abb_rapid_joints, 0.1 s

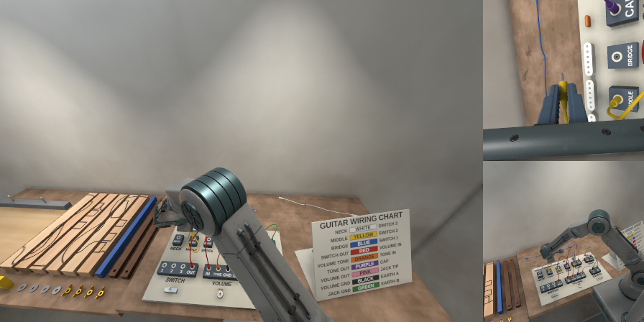R joints -53 40 3 98 -57 50 12, 499 378 148, 58 -26 -77, -80 1 -60, 10. Torso joints 585. Base. Camera 13 156 769, 85 5 -53, 6 -100 0
MoveAbsJ [-52.8,39.7,2.6,98.0,-57.1,50.4,11.8], vmax, fine, tool0;
g_MoveTo 10.2;
Set_torso [585.2];
Set_base [0.0,0.0,0.0];

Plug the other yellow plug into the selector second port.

MoveAbsJ [-57.0,36.6,1.0,102.5,-58.0,48.2,25.4], vmax, fine, tool0;
g_MoveTo 0.2;
